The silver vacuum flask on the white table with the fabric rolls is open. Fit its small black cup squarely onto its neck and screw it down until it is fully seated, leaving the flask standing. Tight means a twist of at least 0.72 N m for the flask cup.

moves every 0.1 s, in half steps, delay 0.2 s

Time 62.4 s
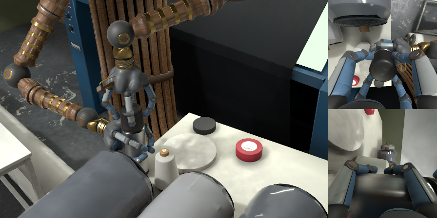C534 R472721518582514444468430436038t500468673i522498671m499526671r476502671e333693620 L461687526500600499400500492074t500549679i547500680m500455680r452500680e554599572

Rt498524487 L503498503500530500500i459500479
Rt498524487 L501498501499548499500
Rt498524487 L501498501499562499500i459501479r542502478
Rt498524487 L501498501500566497500t500470487
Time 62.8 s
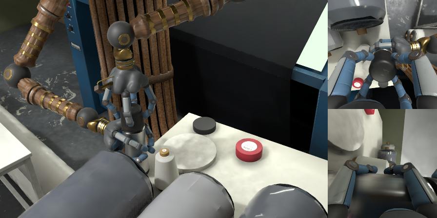C534 R472721518582514444469430436038t500468673i522498671m499526671r476502671e333693620 L461687525500600499400500509070t500546678i545500678m501456678r454499679e554599572

Rt498524487 L503498503500566497500
Rt498524487 L503498503499566499500
Rt498524487 L503498503499568499500
Rt498524487 L504498502500568497500
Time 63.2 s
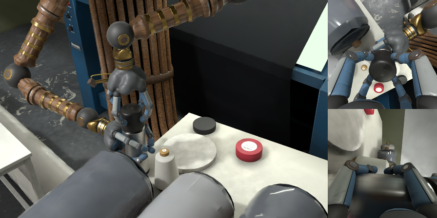C534 R472721518582514444468430436039t500468673i522498671m499526671r476502671e333693620 L461687525499600499417500556070t500546678i545499678m501456679r454499679e554600572

Rt498524487 L503496500500566497500
Rt498524487 L501496501499566496500
Rt498524487i488510496 L501498501499566496500
Rt498524487 L501498501499566496500
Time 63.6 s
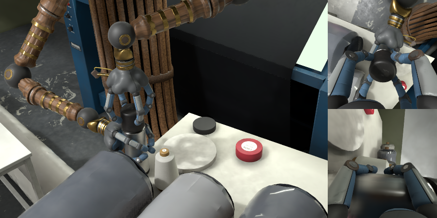C534 R472721518582514444468430436039t500468673i522498671m499526671r476502671e333693621 L461687525498600499456500590070t500546678i545499678m500456678r454499679e555601572

Rt498524486 L503496503499568496500t500471487i460502480m499540478r543503478
Rt498524487i486511494r520480489 L503498503499568496500i462506481m505541478r544499477
R503498503500500500500t498523487i485511493 L503498503500500500500i467511483m513540478r547493476
Rt498523487m509490496r519482489 Li470515485m520541479r549489476
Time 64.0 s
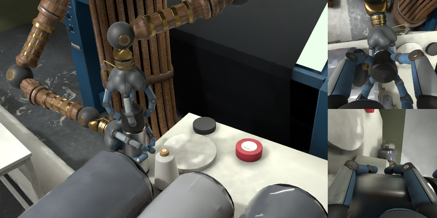C534 R472721518580514442467429438038t500469672i523497672m501526671r477501670e334695622 L460687525498600499504501600069t500545678i539493676m488457678r449506680e554602572

Rt498523487 Lr550492474
Rt499523487m509490496
Rt499523487i487510495 Li465511483r547495475
Rt499523487
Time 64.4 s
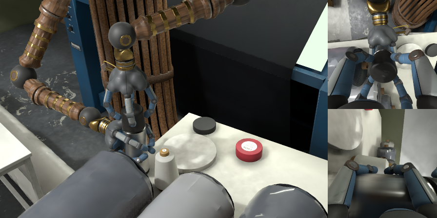C534 R472721518579512440465429439037t500469672i522498671m501526671r477500670e336697626 L461687525498600500496500600070t500546678i542497677m495456678r452502679e555602572

Rt499523487 L500498506499508499500
Rt499523487i486510494m508490496 L501498504499510499500i464512482m512541478r547494475
Rt499523487 L500498503499510499500
Rt499522488i486507494m505491497r519485491 L500498503499510499500t499472488i465510483m510540478r545495476
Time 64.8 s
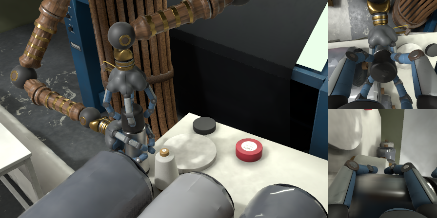C534 R472721518579512440465429439037t500469672i523498672m501526671r477500670e337698626 L461687525498600500496500600070t500546678i542497677m495456678r452502679e555602572

Rt499511495i494504498m504496499r509496497 Lt500486496i483504494m504520493r523496492
R503500506t500499500i501500500m501500500r501500500 Lt500501500i500500501m500500501r501500500
R501500507m501501500r500500499 Li501500500m501499500r499500500
Rt500499499i502501500m501501499r499498499 L501498504500504500500t500501500i502501500m502499500r499499500
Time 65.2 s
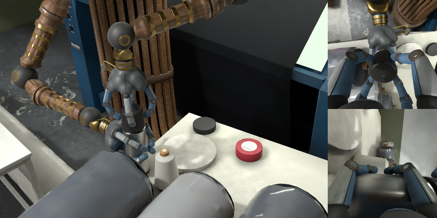C534 R472721518579512440464429439039t500468673i523497671m500527671r476501671e337698627 L461687525498600500498500600071t500546678i542497677m494456678r451502679e554602572

R498500507t500500499i501502500m502501500r499498499 Lt500501499i502501499m502499499r500498499
R497500506t500498499i503503500m502502500r498498500 L501500501500500500500t500503500i503501500m502498500r499498500
R497500506t500486504i520504505m502516505r482497505 L503496503t500511500i511502501m505488500r493498499
R496500507t500474505i534505506m502529506r468497507 L503492503500498500500t500518501i517502502m505482500r486498499
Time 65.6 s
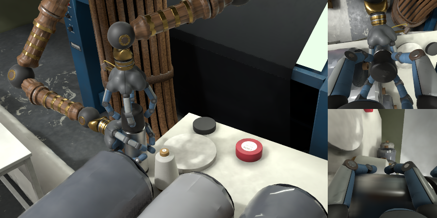C534 R472721518580513442466430438044t500465673i526495672m499529671r474502671e335696624 L460687525498600500499500600076t500549678i544497677m494453679r448502680e554602572

R496498507t500464505i544505505m502540506r457498506 L503484503499496501500t500514501i517502501m504484500
R496496507i535503502m500533503r469500503 L501476504t500507501m502491500r492499500
R494496508t500481501i521500501m500525501r479501501 L501472504500498500500i506501500r498500500
R494498508t500487501i513499501m499515500r486501501 L503468503m501499500
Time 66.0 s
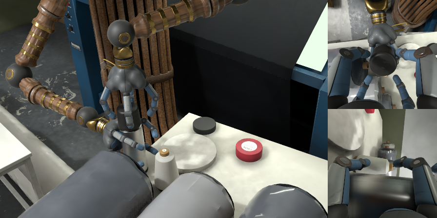C534 R470721519581514443467429437107t500435678i562501678m501561678r439499678e333694624 L460685525498600499496501600108t500565679i561499679m499437679r436500679e555601572

R494498508t500487500i511499500m499512500r485501500 L501466501
R493498507t500492500r489500500 L501466501
R493498507t500497500 L501466504
R494498508i503500500 L501466504
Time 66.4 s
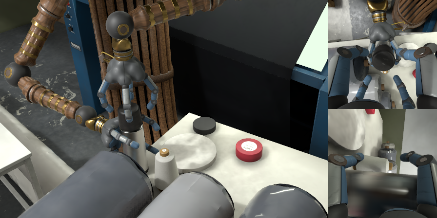C534 R469721520581514443468429437146t500416679i581500679m500582679r419500679e331694625 L460678525498600499496501600110t500565679i564499679m500436679r435500679e555598573

R493498510 L503466503
R493498510 L503466503
R493498510 L501466504
R490496510 L503468503
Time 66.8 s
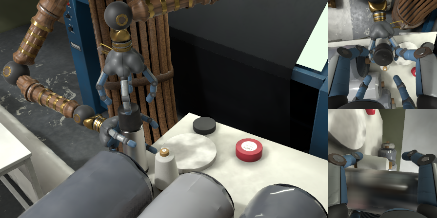C534 R467721522581514443468429437149t500415679i585500679m500584679r416500679e330693626 L460671525498600499496501600110t500565679i564500679m500436679r435500679e555594573

R490496510 L503468503
R493496510 L500470503
R491498511 L501474501
R490498512 L503478503
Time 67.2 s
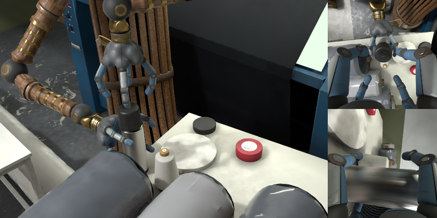C534 R464720523581514443468429437149t500415679i585500679m500584679r416500679e328691628 L460664526498600499496501600110t500565679i564500679m500436679r435500679e555590574

R487496512 L503484503
R484494515 L503490503
R484494515 L501494504
R485496514 L501496504
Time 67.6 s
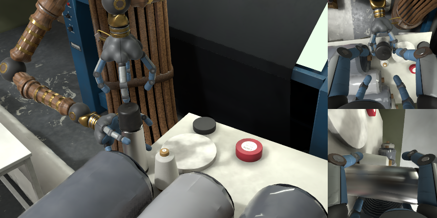C534 R461720526581514442468429437149t500415679i585500679m500584679r416500679e325690630 L460660525498600499496500600110t500565679i564500679m500436679r435500679e555588574

R479494519
R469492526
R462488530
R459486532
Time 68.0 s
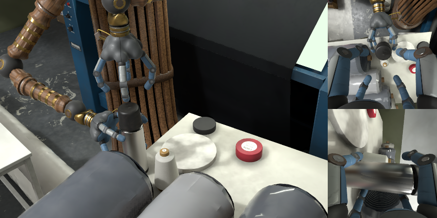C534 R457719529580514442467429437149t500415679i585500679m500584679r416500679e322687634 L460660525498600500496500600110t500565679i564500679m500436679r435500679e555587574

R459484532
R461484531
R466484529
R472488523
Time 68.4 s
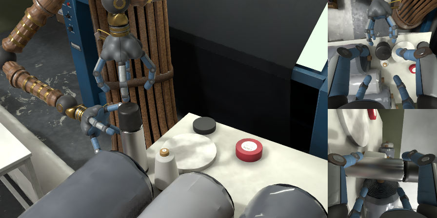C534 R447716536580514442467429437149t500415679i585500679m500584679r416500679e314681641 L460660526498600500496500600110t500565679i564500679m500436679r435500679e555587574

R480490516
R488492511
R496494507
hold
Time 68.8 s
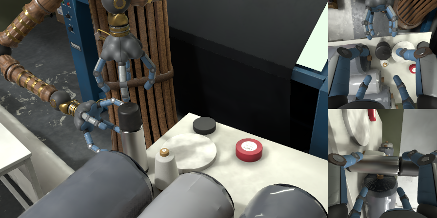C534 R441714540581514442468429437149t500415679i585500679m500584679r416500679e309675645 L460660526498600500496500600110t500565679i564500679m500436679r435500679e555587574

hold
hold
hold
hold
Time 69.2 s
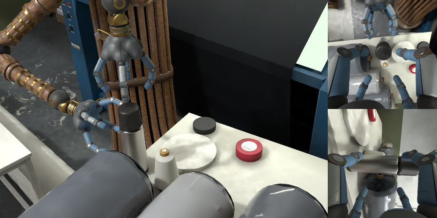C534 R441713540581514443468429437149t500415679i585500679m500584679r416500679e308674646 L460660525498600500496500600110t500565679i564500679m500436679r435500679e555587574

hold
hold
hold
hold
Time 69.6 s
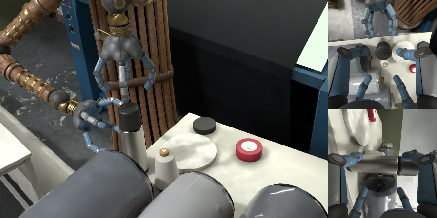C534 R441713540581514443468429437149t500415679i585500679m500584679r416500679e308674646 L460660525498600500496500600110t500565679i564500679m500436679r435500679e555587574

done
